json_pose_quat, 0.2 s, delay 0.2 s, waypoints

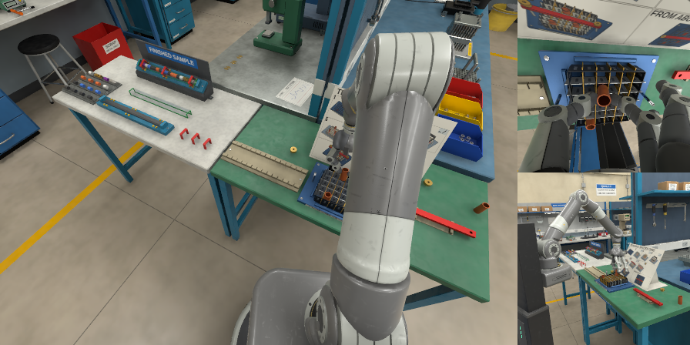R 562 -106 99, -20 -12 -97, -37 -91 19, 18, tips 0 -22 176, 30 97 175, 0 20 178, -30 97 175. Base. Camera 13 163 815, 58 5 -81, 9 -100 0
{"arm": {"position": [0.562, -0.106, 0.099], "rotation": [0.078, 0.973, -0.196, -0.087], "gripper": 0.018, "thumb": [0.000, -0.022, 0.176], "index": [0.030, 0.097, 0.175], "middle": [0.000, 0.020, 0.178], "ring": [-0.030, 0.097, 0.175]}, "base": [0.000, 0.000, 0.000]}

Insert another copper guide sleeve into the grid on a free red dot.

{"arm": {"position": [0.561, -0.107, 0.099], "rotation": [0.053, 0.978, -0.199, -0.044], "gripper": 0.003, "thumb": [0.000, -0.017, 0.174], "middle": [0.000, 0.012, 0.176]}}
